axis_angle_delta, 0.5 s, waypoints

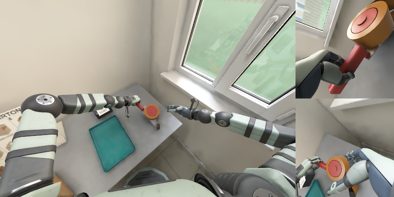R 465 -186 165, 24 96 -15, 71 -28 -64, 81, tips 12 -10 103, 18 89 104, 4 90 105, -11 90 102. L 593 14 86, 33 -2 -94, -48 86 -19, 15, tips 14 -25 104, 17 -54 106, 3 -52 105, -11 -49 103. Base. Head -7 49. Camera 132 -12 673, 65 -8 -76, -13 -99 0

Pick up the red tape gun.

right position: 0.0 0.5 -2.8; rotation: -0.72 -0.36 0.60 0.3; thumb: 0.0 0.0 0.0; index: 0.0 0.0 0.0; middle: 0.0 0.0 0.0; ring: 0.0 0.1 0.0
left position: -2.8 -0.7 4.3; rotation: -0.36 -0.89 -0.29 24.9; gripper: 0.1; thumb: 0.4 -4.0 -2.2; index: 0.0 2.5 -1.1; middle: 0.1 1.1 -0.5; ring: 0.1 0.9 -0.4
head: -0.1 0.0
